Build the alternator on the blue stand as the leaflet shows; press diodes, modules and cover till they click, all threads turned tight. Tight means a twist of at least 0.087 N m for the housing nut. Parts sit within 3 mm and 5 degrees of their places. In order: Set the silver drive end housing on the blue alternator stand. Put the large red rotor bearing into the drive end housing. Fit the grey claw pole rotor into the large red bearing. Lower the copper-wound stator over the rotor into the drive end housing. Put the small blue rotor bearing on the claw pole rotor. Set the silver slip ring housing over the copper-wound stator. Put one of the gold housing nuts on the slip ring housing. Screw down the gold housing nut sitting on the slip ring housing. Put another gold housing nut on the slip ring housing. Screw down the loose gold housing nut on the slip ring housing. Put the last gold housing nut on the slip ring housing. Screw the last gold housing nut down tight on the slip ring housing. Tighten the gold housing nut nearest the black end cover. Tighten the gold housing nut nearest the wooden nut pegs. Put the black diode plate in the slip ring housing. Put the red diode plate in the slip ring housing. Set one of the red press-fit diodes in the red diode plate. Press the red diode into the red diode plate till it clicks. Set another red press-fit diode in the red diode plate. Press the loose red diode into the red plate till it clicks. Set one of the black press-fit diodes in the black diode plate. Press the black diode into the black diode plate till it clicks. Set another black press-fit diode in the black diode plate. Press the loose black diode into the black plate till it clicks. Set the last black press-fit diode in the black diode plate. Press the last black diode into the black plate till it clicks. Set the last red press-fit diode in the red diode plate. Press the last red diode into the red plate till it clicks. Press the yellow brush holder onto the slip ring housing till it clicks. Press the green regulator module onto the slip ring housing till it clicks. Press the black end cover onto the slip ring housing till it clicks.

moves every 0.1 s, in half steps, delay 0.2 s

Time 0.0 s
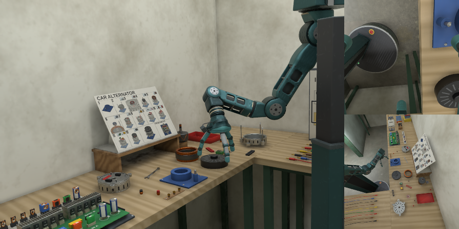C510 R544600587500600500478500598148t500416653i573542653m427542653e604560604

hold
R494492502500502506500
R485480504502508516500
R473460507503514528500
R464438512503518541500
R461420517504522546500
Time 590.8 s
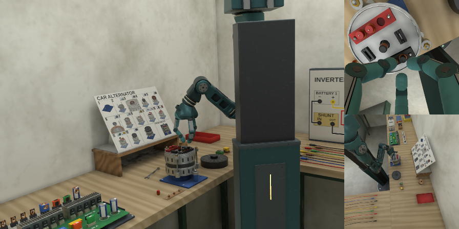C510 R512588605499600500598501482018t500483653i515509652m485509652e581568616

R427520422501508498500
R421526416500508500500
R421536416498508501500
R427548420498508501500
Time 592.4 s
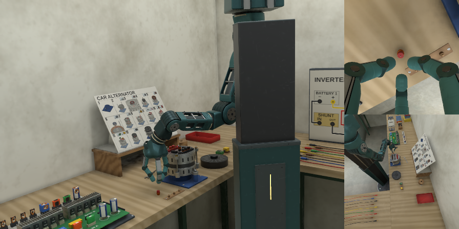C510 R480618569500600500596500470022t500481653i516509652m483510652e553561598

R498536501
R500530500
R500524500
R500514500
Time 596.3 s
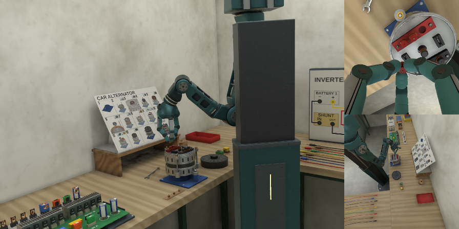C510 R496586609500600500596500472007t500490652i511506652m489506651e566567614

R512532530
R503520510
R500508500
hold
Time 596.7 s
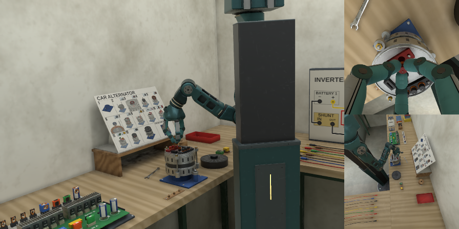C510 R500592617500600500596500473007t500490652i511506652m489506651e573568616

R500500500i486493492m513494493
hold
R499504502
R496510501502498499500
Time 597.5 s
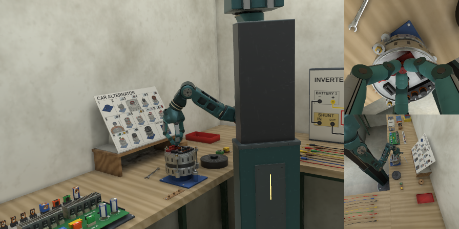C510 R499594617500600501596500473007t500490652i511506652m489506651e574568616

hold
hold
R500500500t500505498i493496496m507497497
R500498500t500499500i499500500m501500500
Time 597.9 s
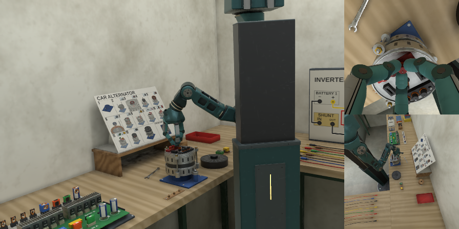C510 R499594617500600501596500473007t500490652i511506652m489507651e574568616

Ri501500500m499500500
Rt500499500i501501500m499501500
Rt500498499i502501499m498501499
R500498500t500497500i502501500m498501500
R500488500i502501500m498501500
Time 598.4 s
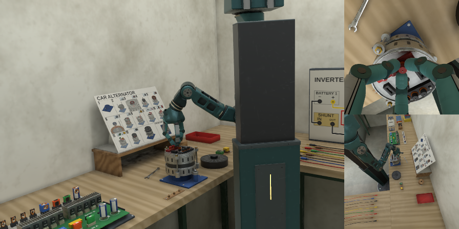C510 R499594617501600501596500473011t500488652i513507652m487507652e574568616

R500478500t500497500
R500474500t500497500
R500476500
R500484500
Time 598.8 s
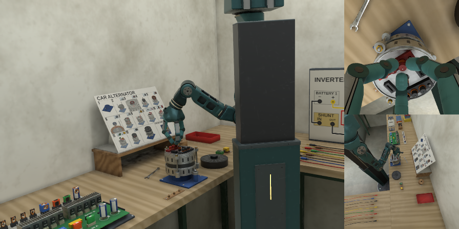C510 R499591617500600501596500473016t500485652i514508652m485508652e572568616

hold
hold
hold
R500502500t500504500i496498500m503498500
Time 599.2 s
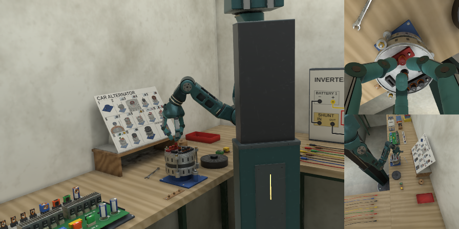C510 R499588617500600501596500473018t500483652i515508652m485509652e571568616

hold
R502504499498500501500t500504500
R502504499t500504500i496498500m503498500
R502504501t500504500i496498500m503498500
R504506499t500504500i496498500
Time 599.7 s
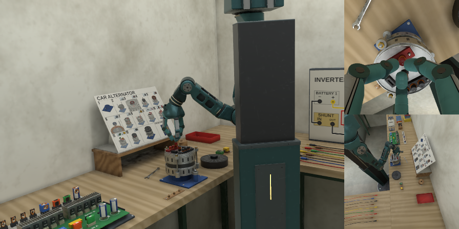C510 R499589617500600500596500473009t500488652i511506652m488507652e571568616

R502508499t500504500i496498500m503498500
R500508500t500504500i496498500m503498500
R500510500t500505500i496498500m503498500
R500510500t500504500m504498501
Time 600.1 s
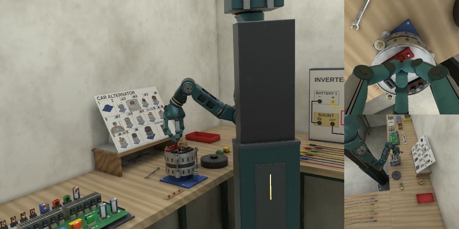C510 R500591617500600500596500473002t500492653i507504653m491505652e572568616

R500512500498500501500m504497500
R500516500t500510495i487493493m510494494
R499520498t500523485i472484478m526485479
R499528498t500534474i460477459m538478461
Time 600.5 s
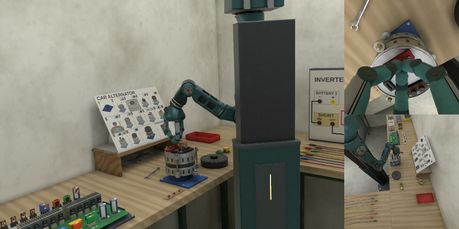C510 R500592618499600500596500473000t500493654i507504654m492504654e573568616

R499532496t500539466i455474445m542475449
R499534496m542476450
R499536496
hold
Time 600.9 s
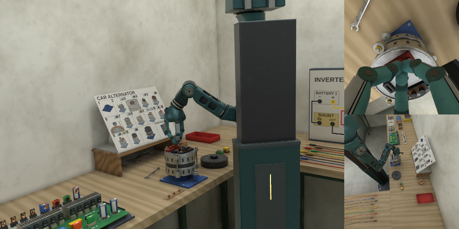C510 R500593618498600500596502473000t500495652i507504653m494504652e574568616

R492502500499500498500
hold
hold
Rt500537468
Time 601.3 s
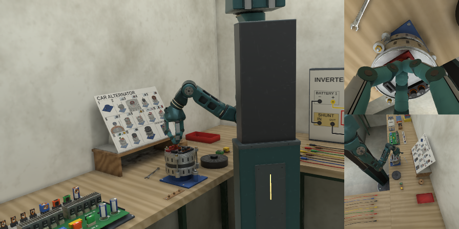C510 R499592618499600500596501473000t500496652i507504653m494504652e573568616

hold
hold
R498504499t500536468
Ri456475446m541476451
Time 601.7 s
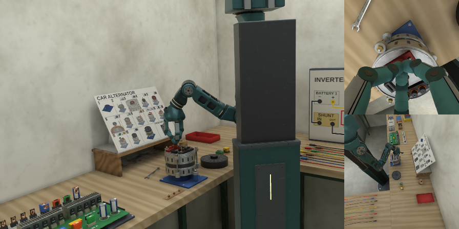C510 R499592618499600500596501473000t500496652i507504653m494504652e573568616

R498502501
Rt500530474i460477456m537479460
Rt500512490i479488482m519489484
Rt500492499i502501497m497502498
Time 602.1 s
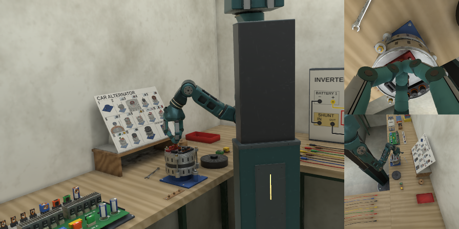C510 R499592618499600500596501473000t500496652i506504653m494504652e573568616

Rt500488501i509505500m491505501
hold
Rt500493502i508504502
hold
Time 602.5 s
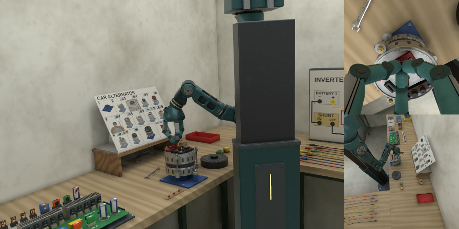C510 R499592618499600500596501473012t500485652i512507652m488507652e574568616

hold
hold
hold
R501494498i499500500
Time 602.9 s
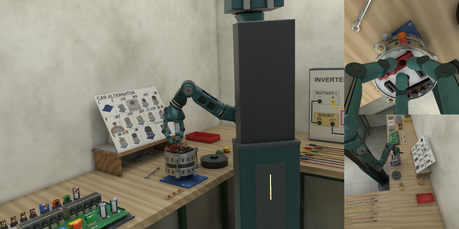C510 R499592618499600500596501473018t500483653i515509653m485509653e574568616

R501486498
R501480498
R501482498501500498500
R501488498
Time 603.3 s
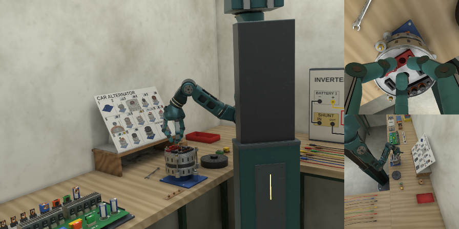C510 R499590617499600500596501473018t500483653i515509653m485509653e573568616

hold
R500500500
hold
R500500500t500499500i501500500
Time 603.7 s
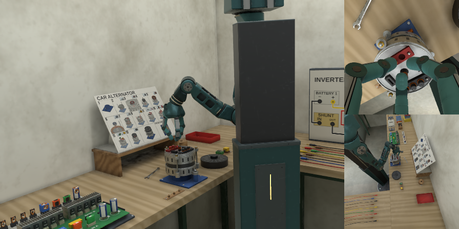C510 R499588617500600500596500473018t500483653i515509653m485509653e571568616

R500490500t500494500i505503500m495503500
R500474500t500488500i510506500m490506500
R485474500490510494500t500484500i514508500m485508500
R469488502479524485500t500482500i516509500m483510500
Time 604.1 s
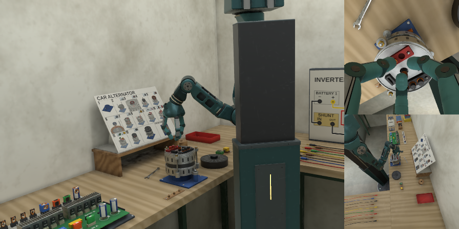C510 R499586617500600500596500473027t500478653i518511653m482511652e569567616

R458508507470536479500t500482500i517510500m483510500
R456524512462546475500t500482500i517510500m483510500
R459530517460550474500t500482500i517510500m483510500
R466528522462552475500t500482500i517510500m483510500
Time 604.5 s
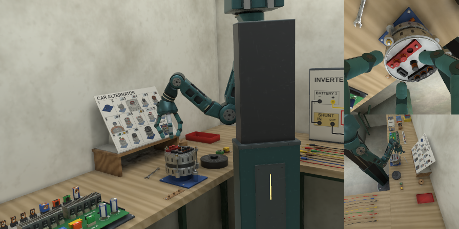C510 R492587618511597477585479452071t500456653i537521653m463522653e555564619

R477524523463554477500t500482500i517510500m483510500
R484522525463556477500t500482499i517510499m484509499
R489520528465556476500t500482500i517510499m484509500
R492518531467556478500t500483500i516509499m485509500
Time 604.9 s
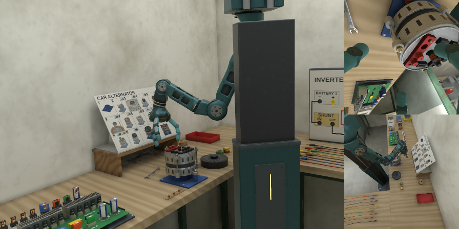C510 R486592622513583445554448434116t500433653i557533653m442533653e547560626

R497518534467556478500t500488500m489506500
R501516535467556478500t500493500
R507518533467558476500t500498500
R511520534467558476500
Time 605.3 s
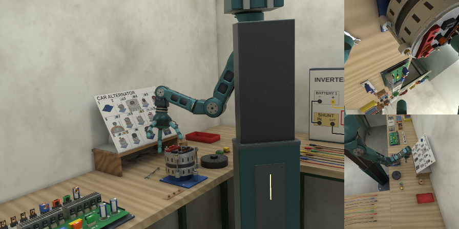C510 R485595628497564423514424436148t500416653i573542652m427542653e547559634

R516520535467556478500
R522522534469556477500
R527524530468556475500
R531526529467556476500
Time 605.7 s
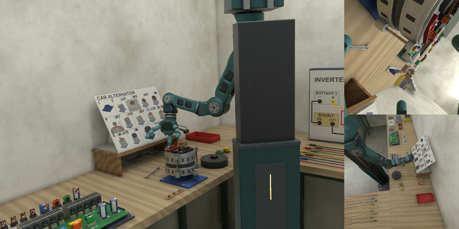C510 R487599635471546416476412460148t500415653i573542652m427542653e553560638

R534528526467556476500
R541532522467556476500
R548534516465556476500
R550534509463554477500
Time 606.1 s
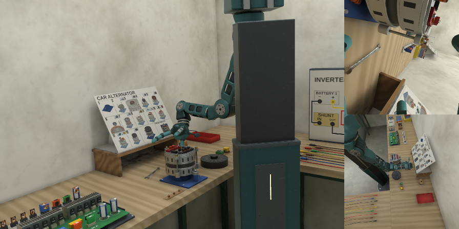C510 R494605641444533424450413499148t500416653i573542652m427542653e563563638

R554532500463552477500
R556532493463552477500
R546526487470542481500
R534518487478528487500
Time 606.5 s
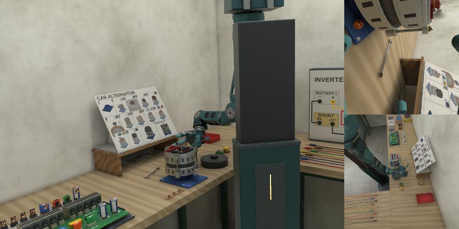C510 R505612643422526444445429544148t500416653i573542652m427542653e575567629

R519508493488516493500
R506504498495506497500
hold
R498500501
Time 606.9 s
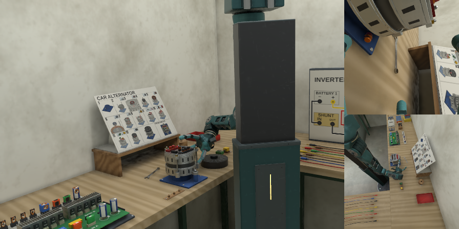C510 R510614641416526453448438559148t500416653i573542652m427542653e579568624

hold
R492502494
R482506486
R475508484
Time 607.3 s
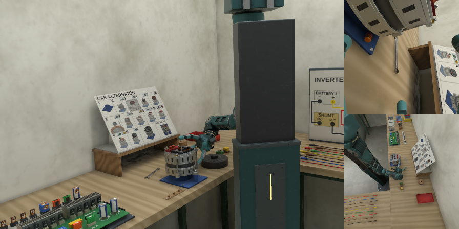C510 R509615641416526453448438559148t500416653i573542652m427542653e579568624

R475508484
R477506485
R481502484
R484502486
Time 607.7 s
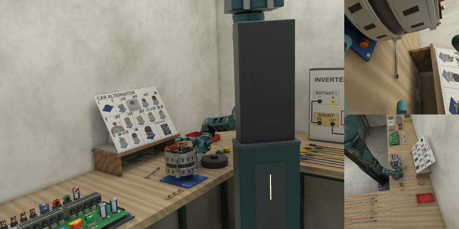C510 R503616637416526453448438559148t500416653i573542652m427542653e578568624

R484502488
R483500492
R483500492
R484502496
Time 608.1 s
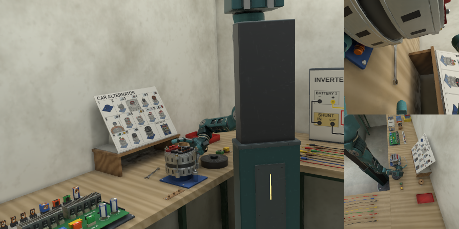C510 R500617634416526453448438559148t500416653i573542652m427542653e577568624

R488500501
R486500504t500501500
R487500506
R488500509
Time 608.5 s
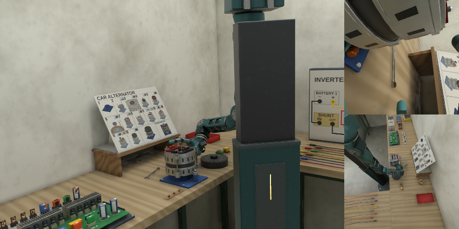C510 R497617634416526452448438559148t500415653i573542652m427542653e576568625

R490500509
R490500509
R490500509
R493500504
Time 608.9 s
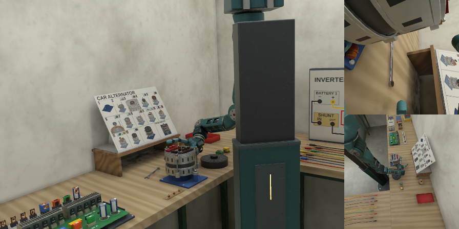C510 R494617636416526453448438559148t500416653i573542652m427542653e574567627

hold
hold
hold
hold
